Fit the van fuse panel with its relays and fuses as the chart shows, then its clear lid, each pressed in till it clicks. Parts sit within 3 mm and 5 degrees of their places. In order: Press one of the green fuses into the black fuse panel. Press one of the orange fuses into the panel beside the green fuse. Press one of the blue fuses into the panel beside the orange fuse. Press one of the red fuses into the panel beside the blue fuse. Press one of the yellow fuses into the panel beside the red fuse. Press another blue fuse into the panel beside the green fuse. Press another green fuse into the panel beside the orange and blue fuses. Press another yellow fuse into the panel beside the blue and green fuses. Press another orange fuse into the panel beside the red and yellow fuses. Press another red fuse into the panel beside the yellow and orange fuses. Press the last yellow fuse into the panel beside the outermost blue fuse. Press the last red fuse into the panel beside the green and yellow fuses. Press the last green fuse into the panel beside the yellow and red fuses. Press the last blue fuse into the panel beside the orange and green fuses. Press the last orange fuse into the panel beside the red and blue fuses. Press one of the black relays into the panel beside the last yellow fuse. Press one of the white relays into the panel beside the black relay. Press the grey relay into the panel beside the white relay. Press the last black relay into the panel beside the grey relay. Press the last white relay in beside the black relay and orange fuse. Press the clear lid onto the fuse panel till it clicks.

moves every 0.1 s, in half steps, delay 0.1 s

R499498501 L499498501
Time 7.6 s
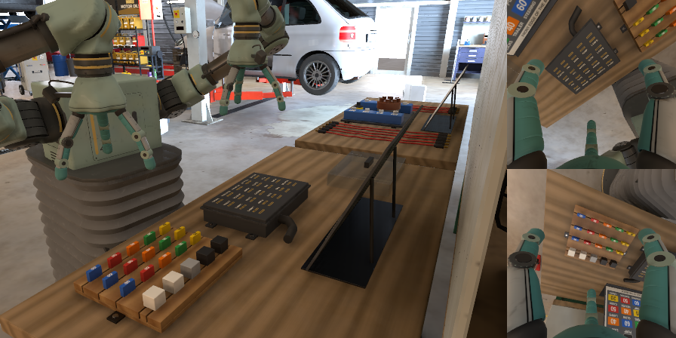C520 R437553413500600500564500577142t500418647i571541647m429541647e379520383 L499541481500600500436500423142t500582647i571459647m429459647e512503546

B498504499
B494514498
B489528495
B484540493
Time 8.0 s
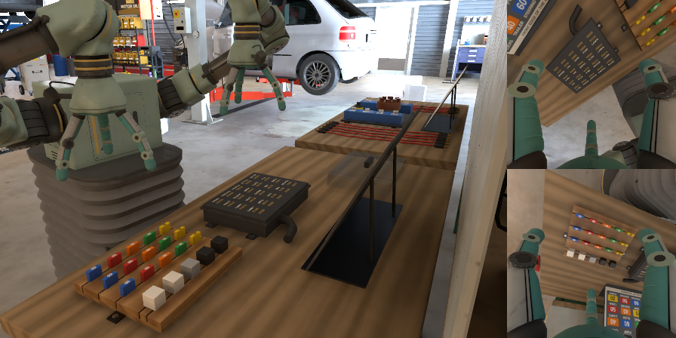C520 R437554417500600501565499576142t500418647i571541647m429541647e380520389 L499541484500600501435501424142t500582647i571459647m429459647e514503552

B480550492
B477555491
B477557490
B478554491
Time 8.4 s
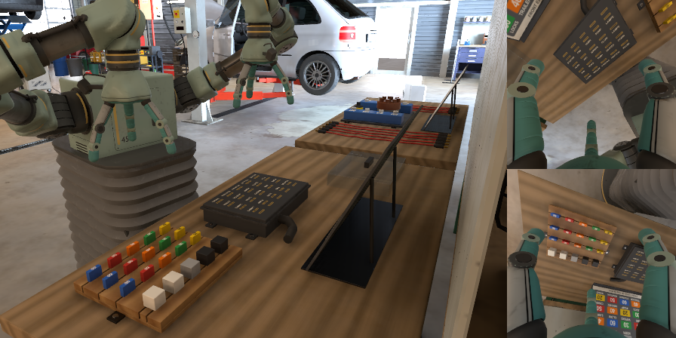C520 R443553441500600500566500575142t500418647i571541647m429541647e384520412 L507541507500600500434500425142t500582647i571459647m429459647e523503571

B481547492
B485537494
B490524496
B496511498
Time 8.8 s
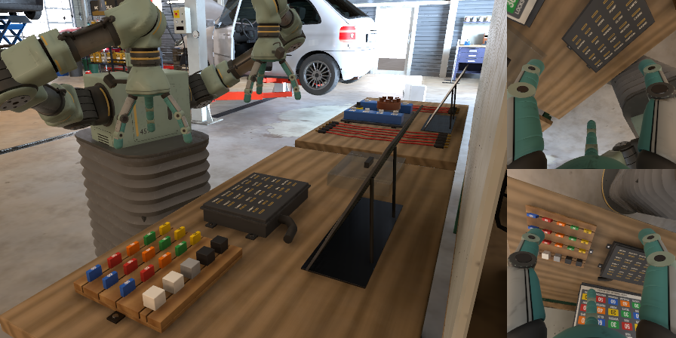C520 R448553457500600500568500573142t500418647i571541647m429541647e387520429 L513541521499600500432499427142t500582647i571459647m429459647e529503584

hold
hold
hold
hold
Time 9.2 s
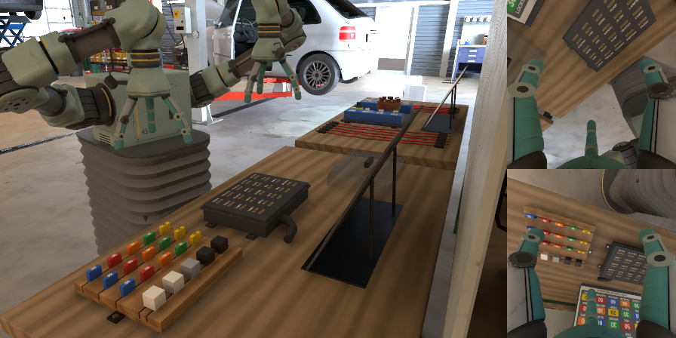C520 R447554455500600501568500573142t500418647i571541647m429541647e387520429 L512541519500600501432500427142t500582647i571459647m429459647e529503585

hold
hold
hold
hold
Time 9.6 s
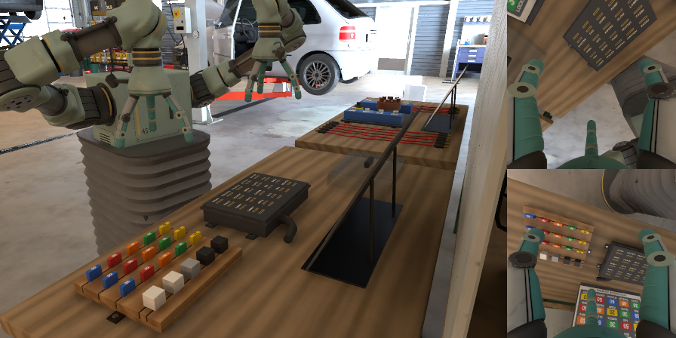C520 R447553457500600500568500573142t500418647i571541647m429541647e388520430 L512541521500600500432500427142t500582647i571459647m429459647e529503585

R497502497500496500500t500504500i497498500m503498500 L501502507t500496500i496502500m504502500
R496506499500492500500t500512500i490494500m510494500 L507506518500498500500t500488500i489506500m511506500
R496512496500484500500i490494500m510494500 L515512535500496500500t500488500i490506500m510506500
R497518494500476500500t500509499i491495499m509495499 L524520550500494500500t500490500i491506500m509506500
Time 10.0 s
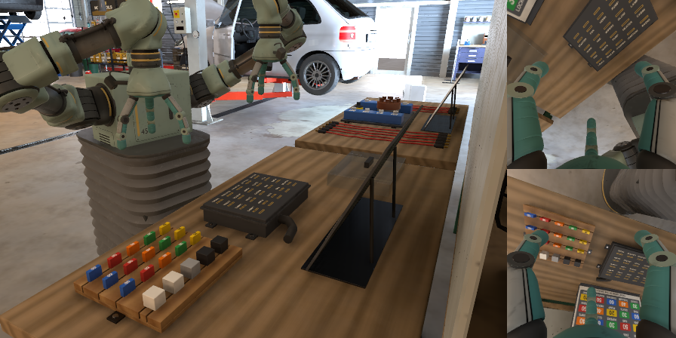C520 R447554456500600500565500576127t500429647i562536647m438536647e387520429 L513542522500600500433500426126t500571647i562464647m438464647e530504587

R496526490500466500500t500506500i491495500m509495500 L532528561500494500500t500494500i491506500m509506500
R494532486500460500500t500506500i490495500m510495500 L539534574500492500500t500495500i490505500m510505500
R493536484500456500500t500506500i490494500m510494500 L544538581500492500500t500495500i490505500m510505500
R494536483500454500500t500507500i490494500m510494500 L545540585500490500500t500494500i490505500m510505500
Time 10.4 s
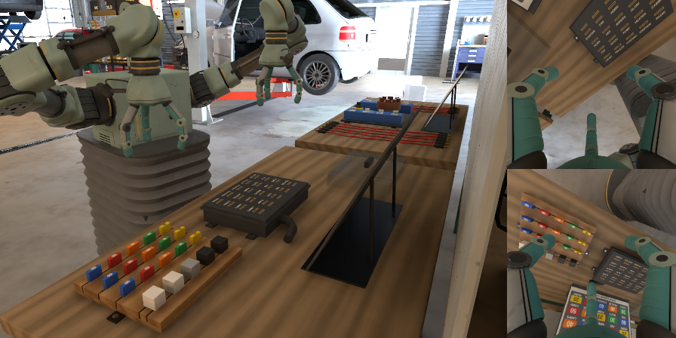C520 R446559454500600500550500587104t500437647i551529647m449529647e385523428 L519547532500600500435500424104t500564647i551471647m449471647e533508598

R494538483500454500500t500507500i490494500m510494500 L545540585500490500500t500492500i490506500m510506500
R494536483499452499500t500508500i490494500m510494500 L545540585500490500500t500492500i490506500m510506500
R493538482500454500500t500508500i490494500m510494500 L545540585500490500500t500491500i496503500m504503500
R493538482500454500500t500509500i490494500m510494500 L545540585500490500500t500492500i496502500m504502500
